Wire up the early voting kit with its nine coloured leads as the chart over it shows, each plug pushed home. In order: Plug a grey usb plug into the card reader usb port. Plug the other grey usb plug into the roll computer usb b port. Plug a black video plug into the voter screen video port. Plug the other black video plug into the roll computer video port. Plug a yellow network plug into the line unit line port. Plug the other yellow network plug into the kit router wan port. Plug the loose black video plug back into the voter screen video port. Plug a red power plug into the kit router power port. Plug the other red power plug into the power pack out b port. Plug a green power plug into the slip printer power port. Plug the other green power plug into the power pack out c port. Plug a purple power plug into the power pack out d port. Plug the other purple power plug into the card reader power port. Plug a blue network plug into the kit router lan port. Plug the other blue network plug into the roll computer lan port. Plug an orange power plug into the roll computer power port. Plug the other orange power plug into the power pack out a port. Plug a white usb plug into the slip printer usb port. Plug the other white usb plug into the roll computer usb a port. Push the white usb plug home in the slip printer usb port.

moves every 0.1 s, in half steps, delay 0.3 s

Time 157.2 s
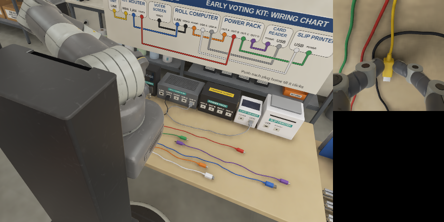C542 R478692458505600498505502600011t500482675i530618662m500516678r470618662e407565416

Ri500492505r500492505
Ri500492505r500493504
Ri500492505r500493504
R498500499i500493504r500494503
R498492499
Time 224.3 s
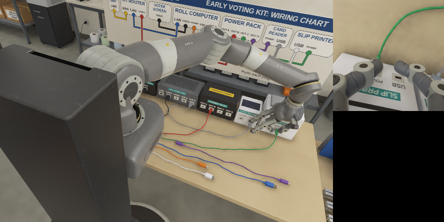C542 R637676419507599514401504516016t500479675i530610668m500519678r470612667e538577416

R391504503496458502500i500504496r500503498e417496547
R391504503496458502500e418496541
R394500502496458502500e420496535
R392504501496460502500i500504496e412500532
R392502501497458501500i500503497e414500526
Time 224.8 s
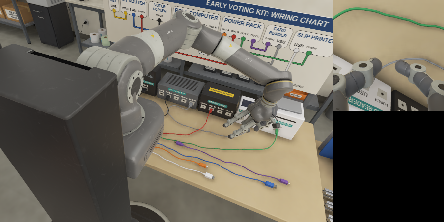C542 R607677419502599513403505478019t500478676i530622660m500520678r470624658e516573431

R391504503497458501500e406502523
R392504501496460502500e408506517
R392502501496460502500
R394500502497460501500i500503497
R392504501497460501500
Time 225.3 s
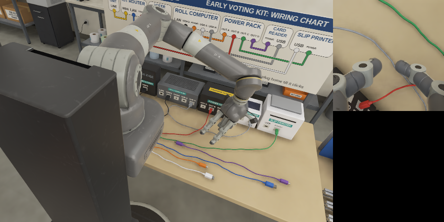C542 R577677419499599510419505441019t500478676i530621660m500520678r470625657e490573440

R392502501497458501500e392506494
R392502501497458501500i500503497e391512485
R394502502499460502500e390506480
R394502502500460500500i500503497e387502470
R392502501498460499500i500506495e385500459
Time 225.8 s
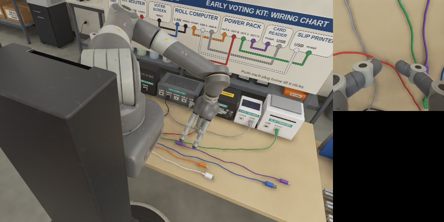C542 R544678419496600506452504412019t500478676i530619662m500520678r470625657e454575440

R392504501498462499500e390498451
R395512500499468502500e395498447
R404518502499478502500
R425520499499488502500
R450518499
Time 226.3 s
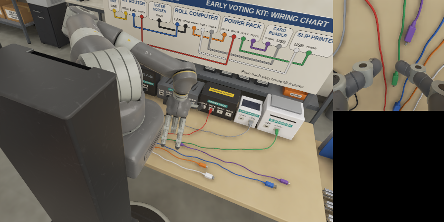C542 R516678419496600504485503401019t500478676i530621660m500520678r470625657e428575430

R476510500
R494502501500500500500
hold
hold
R505508496
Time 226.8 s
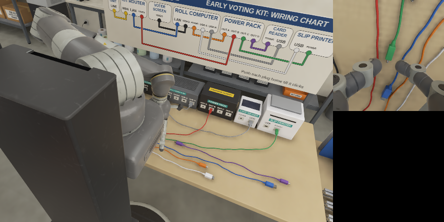C542 R499683419495600503496503400019t500478676i530624657m500520678r470625657e412573420

R509518494499498502500
R512526494
R513530495e516530509
R511526495
R504520498500498500500
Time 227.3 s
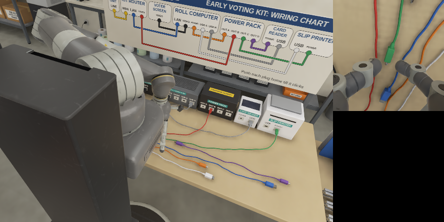C542 R500684418495600502497502400019t500478676i530624657m500520678r470625657e413575421

R500518500
R500516500
R501510498
R500506500
R500506500t500505500m500496500
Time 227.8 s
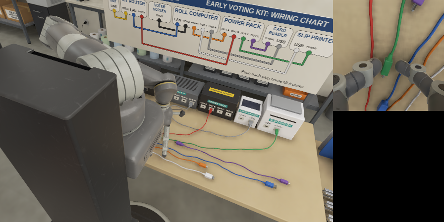C542 R501691418495600502498502400019t500478676i530624657m500520678r470625657e416581422

hold
hold
Rt500505500m500496500
Rt500505500m500496500
Rt500502500m500499500
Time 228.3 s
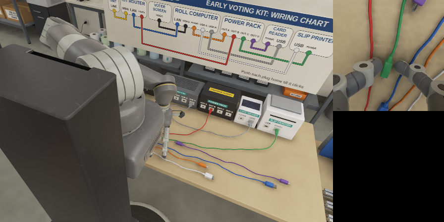C542 R501692418495600502498502400015t500479676i530624657m500518678r470625657e416581422

Rt500504498i500499500m500495498r500499501
R499508497t500508496i500496504m500489495r500495504
Rt500512495i500492506m500483493r500493506
Rt500511496i500492506m500485494r500493506
Ri500492506r500492506
